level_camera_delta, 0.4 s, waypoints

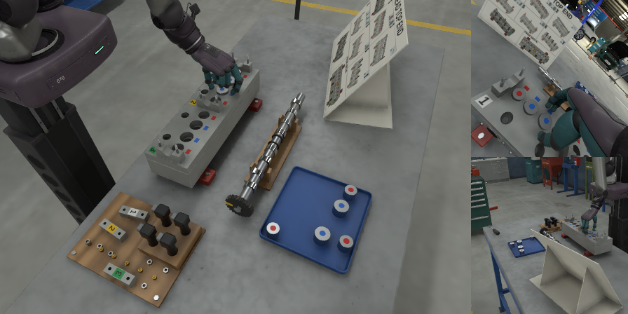R -65 590 755, 0 100 0, 97 0 -26, 48, tips 15 15 124, 24 79 126, 6 78 126, -10 41 65, -22 39 58. Base. Camera 1568, -4 76 65, 100 5 0

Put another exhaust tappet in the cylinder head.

R502472497500500500499t500500500i500499499m500499499r500499501l501500502 B500500500
